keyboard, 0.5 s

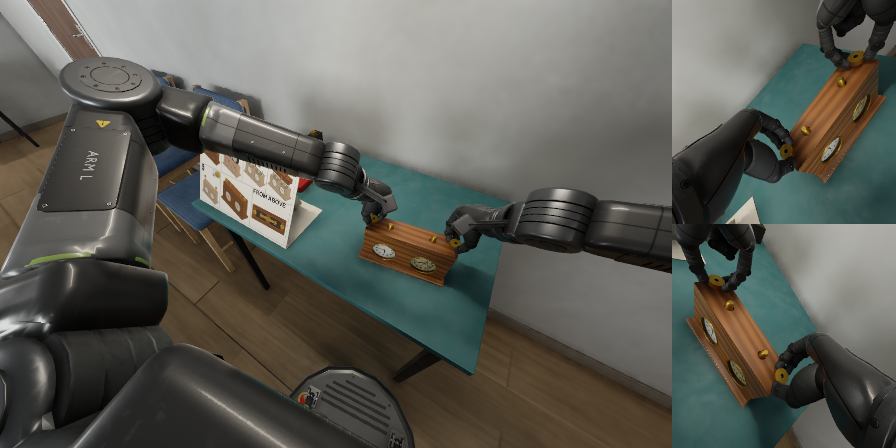R 262 425 297, 0 100 0, -2 0 100, 17, tips 16 30 124, 24 62 125, 5 62 125, -9 41 57, -21 41 52. L 83 424 376, 0 100 0, -73 0 -68, 17, tips 16 -31 124, 25 -63 126, 6 -64 125, -10 -41 58, -21 -40 52. Base. Camera 1345, -2 76 65, 100 3 0

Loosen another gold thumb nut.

R> q33 x15 ring -1 2 -2 little 0 1 -1 L> d1 q33 x15 thumb -1 -2 -1 index -1 2 -1 middle 0 1 0 ring -1 -1 -1 little 0 -1 -1
